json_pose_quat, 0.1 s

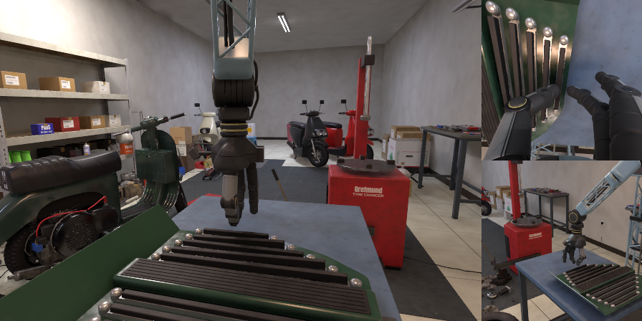R 624 -113 905, 1 0 -100, -7 -100 0, 12, tips 0 -16 175, 30 72 183, 0 20 178, -30 73 184. Camera 524 501 1142, 14 -97 -18, -99 -13 -2
{"arm": {"position": [0.624, -0.113, 0.905], "rotation": [0.002, -0.999, 0.037, -0.003], "gripper": 0.012, "thumb": [0.000, -0.016, 0.175], "index": [0.030, 0.072, 0.183], "middle": [0.000, 0.020, 0.178], "ring": [-0.030, 0.073, 0.184]}}

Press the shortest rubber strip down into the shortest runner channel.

{"arm": {"position": [0.624, -0.112, 0.905], "rotation": [0.002, -0.998, -0.068, -0.003], "gripper": 0.026, "thumb": [0.000, -0.026, 0.176], "index": [0.030, 0.123, 0.158], "middle": [0.000, 0.024, 0.178], "ring": [-0.030, 0.123, 0.158]}}
